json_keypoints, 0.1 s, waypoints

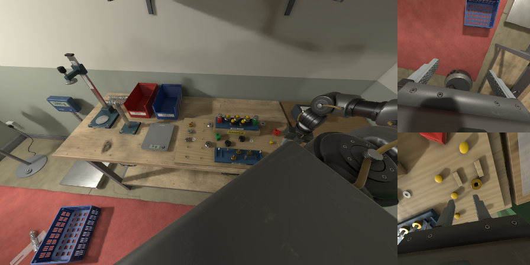R 172 -664 85, 0 1 -100, -77 -64 -1, 42. L 446 759 215, 1 0 -100, 79 -61 1, 110. Base. Head -32 52. Camera 89 -40 698, 54 -33 -78, -54 -84 -1
{"right": {"points": [172.1, -665.6, 204.9, 196.0, -644.6, 85.1, 148.5, -684.3, 84.6]}, "left": {"points": [444.6, 758.4, 335.1, 497.7, 719.2, 215.6, 394.5, 798.3, 214.6]}, "base": [0.0, 0.0, 0.000], "head": [-0.565, 0.901]}

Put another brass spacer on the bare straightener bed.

{"right": {"points": [163.5, -692.2, 191.1, 187.3, -671.8, 71.2, 140.2, -711.9, 71.0]}, "left": {"points": [444.9, 757.4, 335.5, 497.0, 718.3, 215.6, 393.9, 797.5, 215.5]}, "base": [0.0, 0.0, -0.001]}
